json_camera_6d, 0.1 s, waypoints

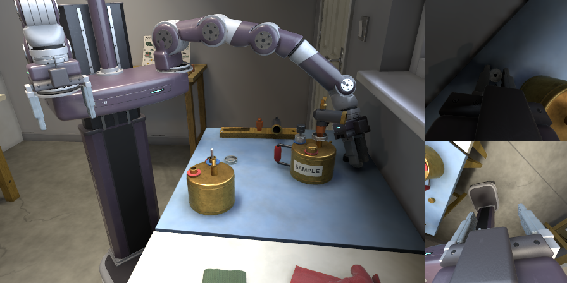R -327 -54 668, 5 91 42, -80 28 -52, 94. L 441 53 897, 23 97 -1, -91 21 -36, 28. Base. Camera 486, -5 -91 -42
{"right": {"position": [-0.327, -0.054, 0.668], "rotation": [0.593, 0.308, -0.744, -0.804, 0.285, -0.522], "gripper": 0.094}, "left": {"position": [0.441, 0.053, 0.897], "rotation": [0.346, -0.090, -0.934, -0.910, 0.210, -0.357], "gripper": 0.028}, "base": [0.000, 0.000, 0.000]}

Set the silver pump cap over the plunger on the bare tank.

{"right": {"position": [-0.327, -0.054, 0.668], "rotation": [0.594, 0.310, -0.743, -0.803, 0.288, -0.522], "gripper": 0.094}, "left": {"position": [0.431, 0.017, 0.924], "rotation": [0.537, -0.142, -0.832, -0.780, 0.291, -0.553], "gripper": 0.000}, "base": [0.001, 0.000, 0.001]}
